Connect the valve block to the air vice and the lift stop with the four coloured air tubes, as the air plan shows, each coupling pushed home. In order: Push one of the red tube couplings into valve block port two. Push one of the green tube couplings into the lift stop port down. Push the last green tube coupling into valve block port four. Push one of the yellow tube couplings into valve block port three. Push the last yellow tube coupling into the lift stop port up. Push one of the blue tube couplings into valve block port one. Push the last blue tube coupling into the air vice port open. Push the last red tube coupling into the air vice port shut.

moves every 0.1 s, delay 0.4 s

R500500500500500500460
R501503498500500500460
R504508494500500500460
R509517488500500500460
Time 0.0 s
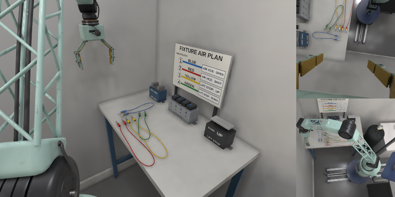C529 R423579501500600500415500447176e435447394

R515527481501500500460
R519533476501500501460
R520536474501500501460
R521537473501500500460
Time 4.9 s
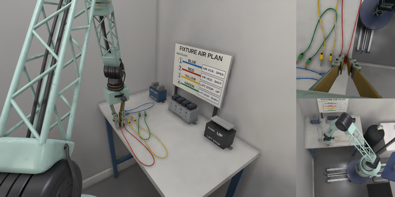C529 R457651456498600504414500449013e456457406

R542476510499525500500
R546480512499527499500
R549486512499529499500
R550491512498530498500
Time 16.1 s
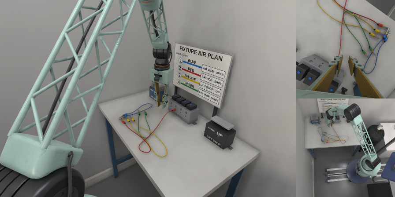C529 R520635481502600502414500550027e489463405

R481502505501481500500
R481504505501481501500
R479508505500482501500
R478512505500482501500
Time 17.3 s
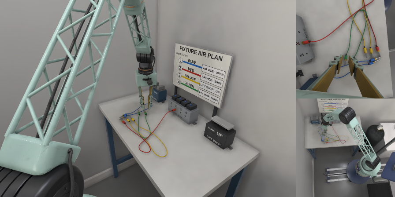C529 R498642487499600504402500479027e478467412

hold
hold
hold
R500505500
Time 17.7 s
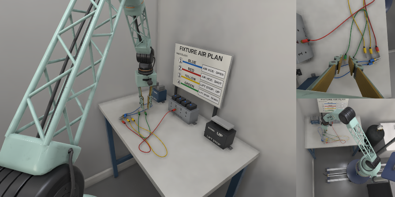C529 R497643487499600504402500479027e478467412

R501510501
R501517501
R501521501
R500521500
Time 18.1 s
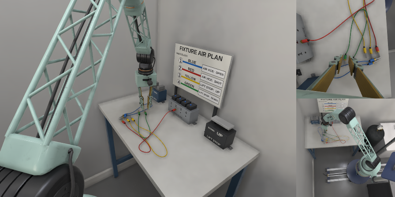C529 R497643487499600504402500479027e479467412

R500518500
R500511500
R500507500
hold
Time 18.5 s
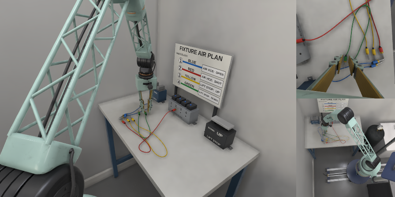C529 R498652488499600504402500479027e480473416

hold
R500500500
R500500500500500500480
hold
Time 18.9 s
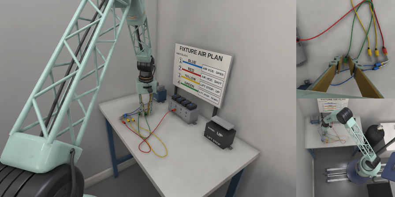C529 R498655488499600504402500479027e480475418

hold
hold
hold
hold
hold
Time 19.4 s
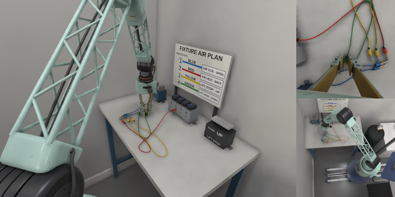C529 R498655488499600504402500479013e480475418

hold
R500497500
R501491499
R503482496500503499500
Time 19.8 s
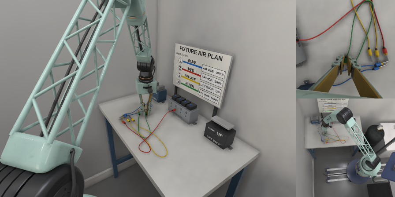C529 R498655488499600504402500479013e480475418

R506473493499506500500
R511466487499510500500
R517464481499514500500
R522467475499516500500
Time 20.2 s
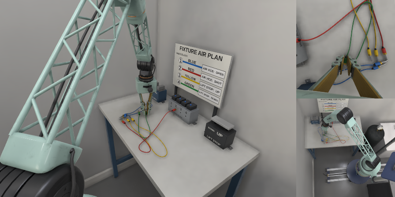C529 R498651487500600504402500481013e480472416

R526472471498516500500
R530481466498516500500
R533486461498515500500
R535490460498515500500
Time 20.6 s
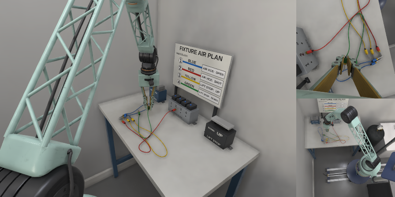C529 R505637479500600505400500499013e482461405

R536491459497515500500
R536492459497514500500
R536493459497514500500
R535497459497515499500
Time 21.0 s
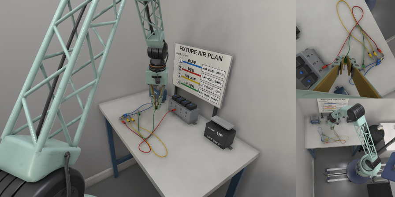C529 R518630464500600505402499522013e489453393

R535502460498514499500
R535509460498514499500
R535512460498514499500
R535515460498514499500
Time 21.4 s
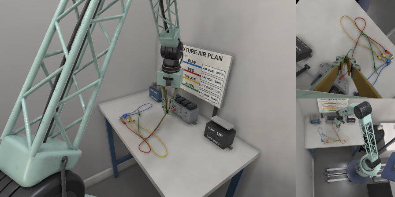C529 R533627446500600503410499543013e497448383

R535514460499514499500
R535515461499514499500
R534515464499514498500
R531516474498513498500
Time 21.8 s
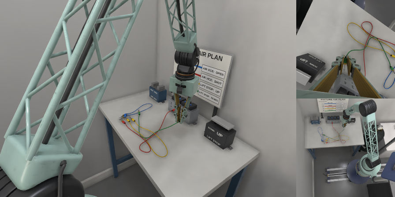C529 R548632429500600502420499560013e508448376

R527516486498513499500
R523517499498511499500
R519516507499509499500
R514512509500507498500
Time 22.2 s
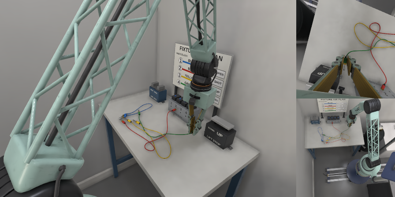C529 R562638414500600502434499575013e520451370

R509508506500505498500
hold
R501501501
hold
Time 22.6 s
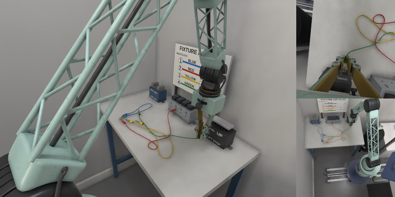C529 R570644415500600500446500584013e527458373

hold
hold
hold
R502500502
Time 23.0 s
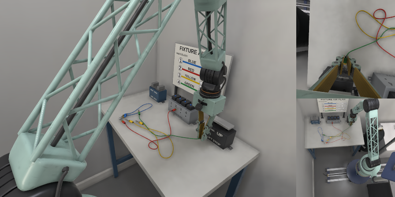C529 R571645416502600500448501585013e527458374

R504499503501500500500
R505499504
R505500503
R504500504
R504500503
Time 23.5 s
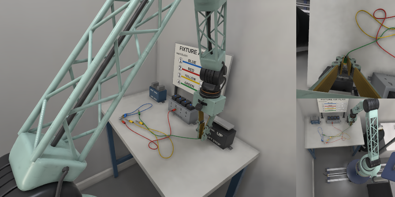C529 R571645417502600500447501585013e527459374

R505500503
R505501503
R505500503
R505499504
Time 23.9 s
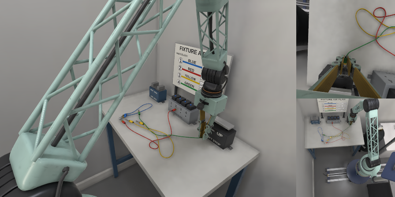C529 R573645418501600501448500585013e528459374

R506500504
R505499503
R506500504
R506500504
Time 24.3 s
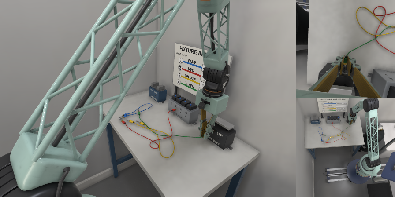C529 R575645419501600501448500585013e529460375

R506500504
R506500504
R507500505
R508500506
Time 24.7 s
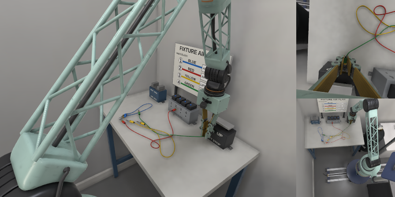C529 R578645420501600501448500585013e530461375

R509500506
R508500505
R508500505
R508500505
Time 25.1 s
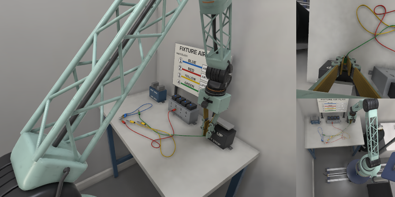C529 R579645421501600500448500585013e531462376

R509500506
R500500500500500500500
R500500500501500499500
hold
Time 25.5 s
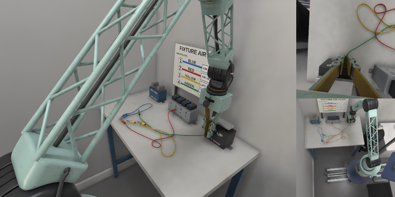C529 R580645422500600500447500585013e532463376

hold
R500499500500500500500
hold
R500499500501500499514
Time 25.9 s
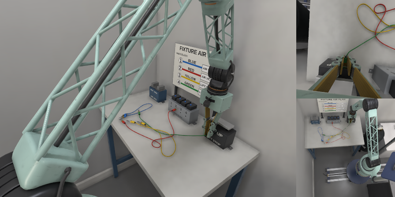C529 R581645422501600501447500585013e532463376

hold
R500499500500500499500
R499497499
R497493498
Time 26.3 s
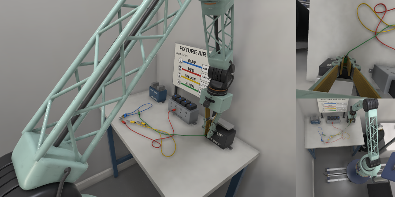C529 R581645422501600501447500585013e532463376

R493486495
R487480493
R478479494500498500500
R470482498500496500500
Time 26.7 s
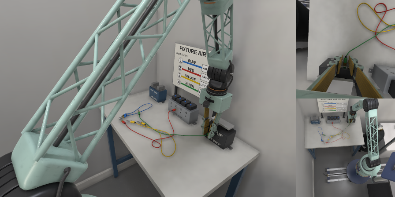C529 R580644422501600501447500585027e530462375

R464489509500492500500
R461495521499489500500
R459500530499487501500
R459501533500486501500
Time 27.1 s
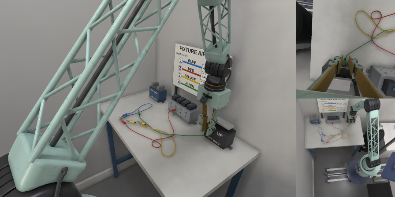C529 R573636420502600502446500584027e522453371

R459500533500485501500
R459501533501485501500
R459502534501485501500
R459501534501485501500
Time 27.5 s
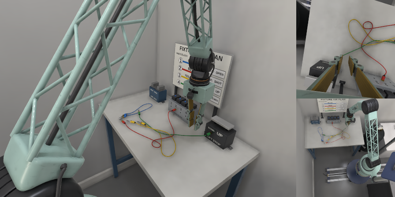C529 R557634430503600502433501574027e511452378

R458501535501486502500
R458501534501486502500
R459501533502485501500
R459501534502485501500
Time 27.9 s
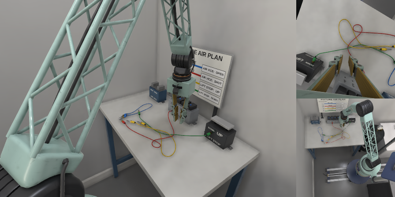C529 R540634444503600502418502557027e501453387

R459501534502486502500
R459502534502486502500
R459501534502485501500
R459501534502485501500
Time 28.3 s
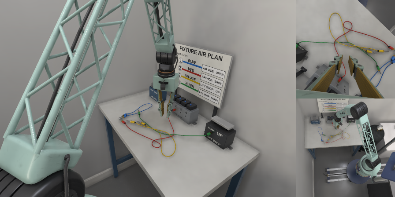C529 R522635458503600503408502538027e490454395

R462505532501485502500
R466508528501484502500
R471512525502484501500
R475515521502485501500
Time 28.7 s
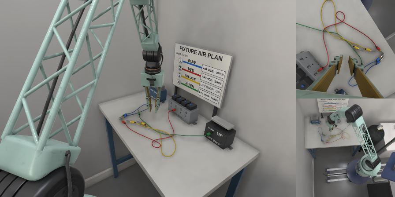C529 R505635473502600504402501518027e479458402

R482513515502488502500
R488510510501492502500
R495504505501496501500
hold
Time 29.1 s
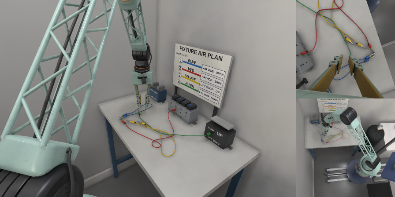C529 R491639485501600504400501494027e473463410

hold
hold
hold
R501505499
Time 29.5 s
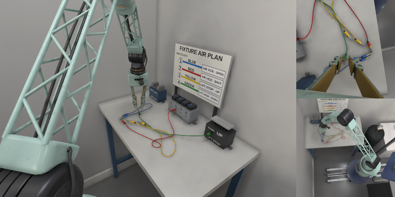C529 R486643488500600504401500484027e471466413

R501511499500501500500
R501519499
R500522498500502500500
R500521499
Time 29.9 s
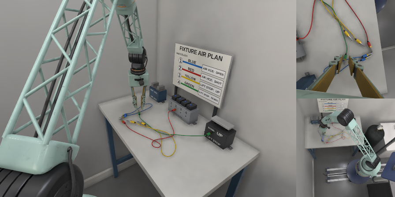C529 R486643488499600505401500484027e472466413

R500517499
R500512500500500500500
R500508500
R500503500
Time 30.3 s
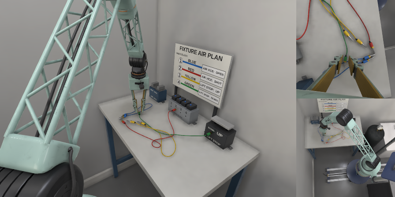C529 R487651488499600504401500486027e473471417

hold
hold
R500500500500500500481
hold
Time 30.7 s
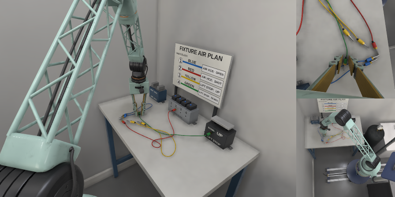C529 R487655487499600504401499486027e473473419

hold
hold
hold
hold
hold
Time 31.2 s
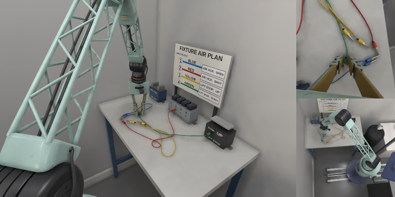C529 R487655487499600504401500486013e473473419

hold
R500497500
R501492499500501499500
R504483497500503499500
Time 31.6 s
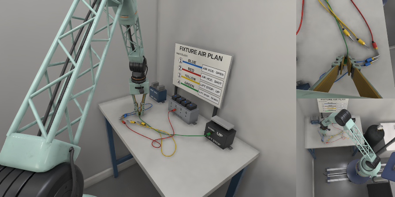C529 R487655487499600504401500486013e473473419

R507475495500505500500
R514468490500509500500
R520466487499514500500
R525468483499516500500
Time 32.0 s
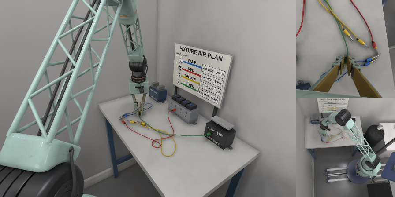C529 R487653487500600504401500488013e473471417

R528474481498517500500
R531480479498518500500
R533486477498518500500
R534490477498518500500
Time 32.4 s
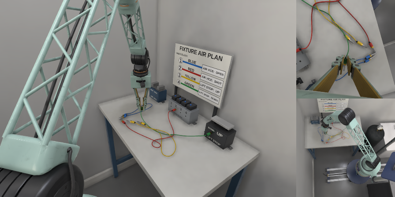C529 R493640483500600506400500504013e476461407

R534492477498518500500
R534497477498518500500
R534502476498518499500
R534508477498518499500
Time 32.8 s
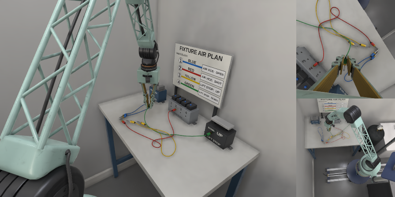C529 R507632473501600504404499529013e483455398

R534513477499518499500
R534516479499518499500
R533516481499518499500
R529516487499516499500
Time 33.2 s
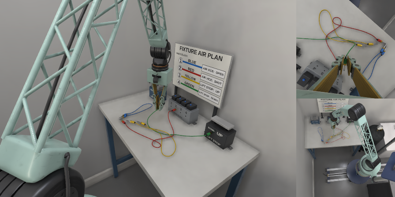C529 R521631463501600503416499554013e492454394

R526516495500513499500
R522516504500511498500
R518515508500509498500
R512511509500506499500
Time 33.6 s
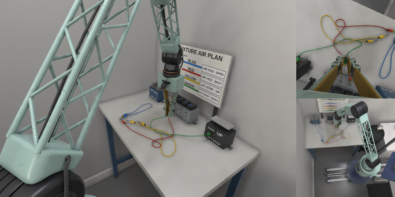C529 R535637454500600501433499575013e502458393

R508506506500504499500
R504503503
hold
hold
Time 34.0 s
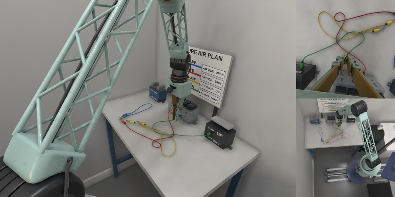C529 R544644456501600500446500584013e508464397

hold
hold
R500500500
hold
